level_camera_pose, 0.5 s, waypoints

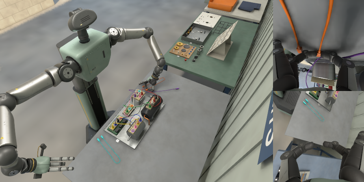R -430 925 314, 49 82 30, 87 -47 -14, 22, tips 0 -20 129, 23 103 129, 0 19 131, -23 102 129. L 56 1250 1110, -44 87 -23, 61 10 -79, 8, tips 0 15 128, 23 -99 132, 0 -11 130, -23 -91 139. Base. Camera 1247, -3 75 66, 100 4 0
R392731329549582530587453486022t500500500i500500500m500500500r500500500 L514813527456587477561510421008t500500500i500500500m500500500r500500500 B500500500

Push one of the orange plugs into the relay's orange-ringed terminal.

R393731329549582530587453486022 L515793529456584469566507425000t500495498i500510508m500510495r500509504
